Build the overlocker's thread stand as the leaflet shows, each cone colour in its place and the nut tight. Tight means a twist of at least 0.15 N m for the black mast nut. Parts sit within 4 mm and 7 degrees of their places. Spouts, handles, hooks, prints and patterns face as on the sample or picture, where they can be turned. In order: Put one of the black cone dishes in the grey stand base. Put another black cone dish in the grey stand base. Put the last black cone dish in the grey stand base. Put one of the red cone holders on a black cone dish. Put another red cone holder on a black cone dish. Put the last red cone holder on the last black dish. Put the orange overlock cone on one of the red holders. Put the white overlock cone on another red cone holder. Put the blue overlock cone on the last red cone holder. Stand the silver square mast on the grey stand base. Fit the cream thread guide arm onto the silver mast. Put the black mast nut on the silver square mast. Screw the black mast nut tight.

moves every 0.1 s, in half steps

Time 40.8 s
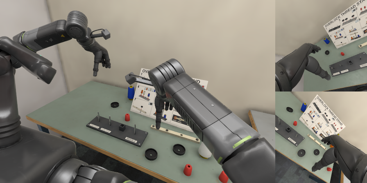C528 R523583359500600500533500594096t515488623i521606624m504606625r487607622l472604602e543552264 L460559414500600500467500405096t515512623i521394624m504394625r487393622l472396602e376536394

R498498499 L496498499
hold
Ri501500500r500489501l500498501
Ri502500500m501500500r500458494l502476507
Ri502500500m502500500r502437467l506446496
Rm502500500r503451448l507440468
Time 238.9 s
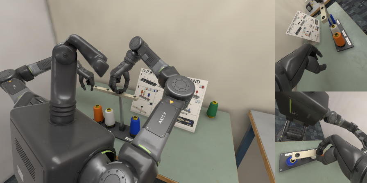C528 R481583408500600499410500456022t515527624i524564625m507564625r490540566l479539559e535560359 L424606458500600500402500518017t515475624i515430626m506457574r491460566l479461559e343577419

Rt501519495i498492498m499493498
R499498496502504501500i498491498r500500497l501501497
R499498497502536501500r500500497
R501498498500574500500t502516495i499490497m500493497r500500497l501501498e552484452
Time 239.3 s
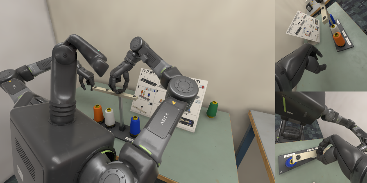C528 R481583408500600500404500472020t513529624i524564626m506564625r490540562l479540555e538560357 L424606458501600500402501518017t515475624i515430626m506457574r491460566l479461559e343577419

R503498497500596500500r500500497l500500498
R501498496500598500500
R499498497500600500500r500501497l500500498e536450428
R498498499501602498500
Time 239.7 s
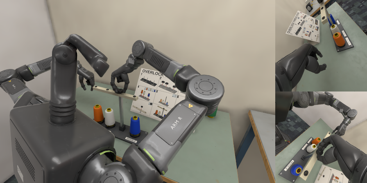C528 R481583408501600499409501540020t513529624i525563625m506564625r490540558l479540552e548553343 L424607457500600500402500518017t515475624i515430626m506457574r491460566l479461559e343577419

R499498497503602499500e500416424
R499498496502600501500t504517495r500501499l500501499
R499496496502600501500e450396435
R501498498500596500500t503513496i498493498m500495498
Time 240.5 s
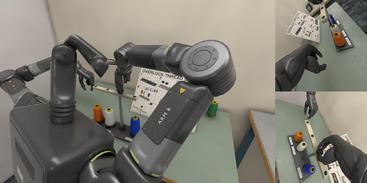C528 R481583408501600499475501597024t513527624i525565626m506565625r490541557l478540552e538527325 L424606457500600500402500518017t515475624i515430626m506457574r491460566l479461559e343578419

R501496498500464500500t501498500i500502500m500502500
R499496496500426500500t501495500i500506500m500505500r500500501
R503498497499404502500t501495500i500506500m500505500r500499503l500500503
R503500499499400502500t501497500r500501505l501499503
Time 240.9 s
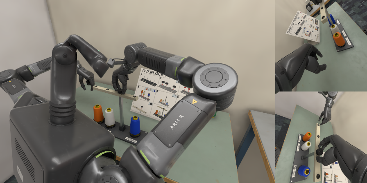C528 R481582408501600499431501572034t514522624i524571625m506571625r490540559l478540554e548541332 L424606457500600500402500518017t515475624i515430626m506457574r491460566l479461559e343578419

R501500498501398503500i499502500r500500504e513588570
R499498496502398501500t501500500r500499503l501498503
R499496496502400501500r500499503
R499498497500400500500l500500502e452544577
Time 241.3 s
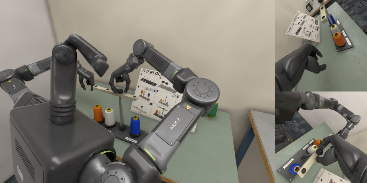C528 R481582408500600500401500510035t515522624i524572626m506571625r491539564l479538557e548557346 L424606457500600500402500518017t515475624i515430626m506457574r491460566l479461559e343577419

R501500498500400500500l500500501
R501498498500404500500t500502500i500497500m500498500r500501502l500501502e426502564
R499498496500436500500t500505500i500495500m500496500
R499496496501474498500i500495500m500496500e475488511
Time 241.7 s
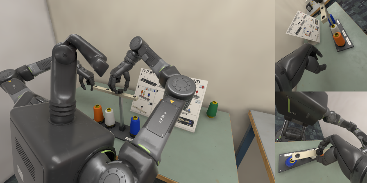C528 R481582408499600500410499457029t515525624i524568626m506569625r491540566l479539559e536559358 L424606458501600500402501518017t515475624i515430626m506457574r491460566l479461559e343577419

Rt500504500i500495500m500496500
Rt500504500i500495500m500496500
Ri500494500m500496500
Rt500501500i500498500m500499500
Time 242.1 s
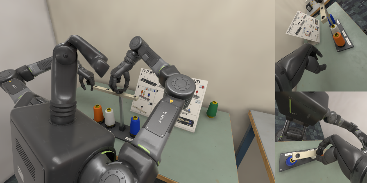C528 R481582408500600500410500456023t515526625i524564626m506565625r491541566l479539559e535558358 L424606457500600500402500518017t515475624i515430626m506457574r491460566l479461559e343577419

Rt501508498i499496499m500497499r499500498l500500499
R501500498500518500500t502517495i499493497m500494497r499500497l500500497
R499500496500556500500t502525492i498489496m500490496l501500497e542490463
R500498494500588500500t502524492i498488496m500490496r500500497
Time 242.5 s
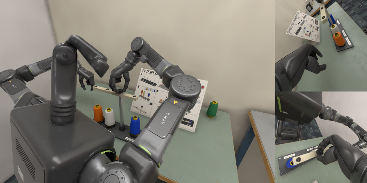C528 R481583408500600500402500480020t514529624i524563625m506565625r490540563l479539557e539558355 L424607458501600500402501518017t515475624i515430626m506457574r491460566l479461559e343577419

R500498494500602500500t503525492i498487496m499488496r500500497l501501498e560462421
R497498495500604500500t505524492m499488495l501501498
R497498497502604501500i498488496r500500497l500500498
R497498497502602501500l500500498e505424422
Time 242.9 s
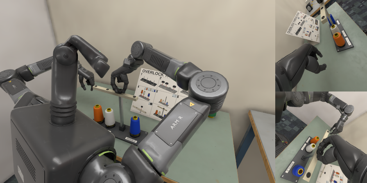C528 R481583408500600499413500550020t514529624i524563625m506564625r490540560l479540554e549549339 L424606457500600500402500518017t515475624i515430626m506457574r491460566l479461559e343577419

R499498497500602500500r500501497l500500498
R499498497500602500500e447392430
R499498497502602501500t504518494i499491497m500492497r500501498l500501498
R501498498502586501500t502510498i499495499m500495499r500500499l500500499
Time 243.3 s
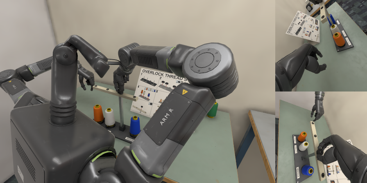C528 R480583408500600500467500594020t514529624i524563625m506565625r490541557l478540552e540528325 L424606457500600500402500518017t515475624i515430626m506457574r491460566l479461559e343577419

R501498498500548500500t500501500i500499500m500499500r500499501l500500501
Rt500499500i500501500m500501500e489492501
R503500497500500500500t500499500i500501500r500500501
R501500496500480500500t501499500i500502500m500502500
